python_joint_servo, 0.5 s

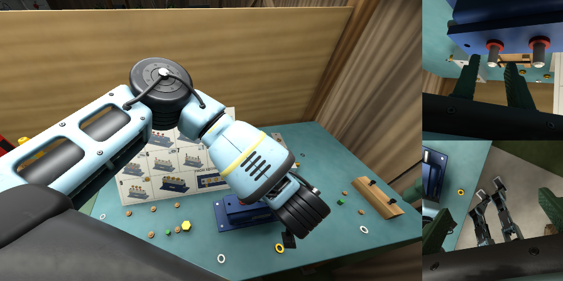R joints 127 62 -76 125 114 -108 93, 350 -276 320, 0 -1 -100, -42 -91 0, 110. L joints 121 -5 -115 105 56 -78 -60, 454 -74 111, 64 -1 -77, 0 100 -1, 32. Torso joints 462. Base. Camera 157 28 545, 69 25 -68, 34 -94 0
right.servo_j([2.210, 1.083, -1.333, 2.184, 1.985, -1.891, 1.618])
right.gripper.move(0.110)
left.servo_j([2.106, -0.082, -2.007, 1.837, 0.978, -1.363, -1.046])
left.gripper.move(0.032)
torso.move(0.462)
base.move(0.000, 0.000, 0.000)

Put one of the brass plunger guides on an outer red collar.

right.servo_j([2.137, 1.034, -1.367, 2.251, 1.917, -1.798, 1.695])
right.gripper.move(0.073)
left.servo_j([2.201, -0.018, -1.819, 1.794, 1.386, -1.645, -0.818])
